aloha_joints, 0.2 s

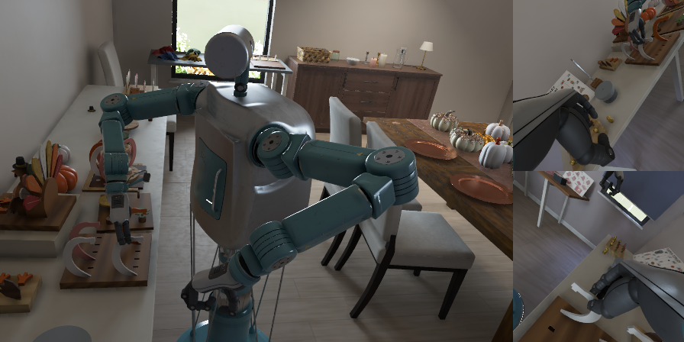R joints 79 34 -101 112 67 -40 15, 372 -16 162, -9 3 -100, 34 94 0, 2, tips 15 37 124, 24 53 126, 7 54 125. L joints 53 114 -68 118 124 -38 -46, 318 453 282, 0 0 -100, -82 57 0, 20, tips 17 -22 106, 17 -71 108, 6 -44 74. Torso joints 385. Base. Camera 601 1005 907, -49 -76 -43, -86 49 11
[0.919, 1.986, -1.180, 2.066, 2.167, -0.668, -0.795, 0.21, 0.017, -0.022, 0.106, 0.017, -0.071, 0.108, 0.006, -0.044, 0.074, 1.377, 0.595, -1.770, 1.950, 1.164, -0.693, 0.260, 0.02, 0.015, 0.037, 0.124, 0.024, 0.053, 0.126, 0.007, 0.054, 0.125, 0.385, 0.000, 0.000, 0.000]

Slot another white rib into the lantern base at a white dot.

[0.918, 1.986, -1.179, 2.066, 2.165, -0.668, -0.793, 0.21, 0.017, -0.022, 0.106, 0.017, -0.071, 0.108, 0.006, -0.043, 0.074, 1.380, 0.596, -1.768, 1.954, 1.167, -0.696, 0.261, 0.00, 0.016, 0.048, 0.121, 0.023, 0.048, 0.125, 0.006, 0.050, 0.123, 0.385, 0.000, 0.000, 0.000]
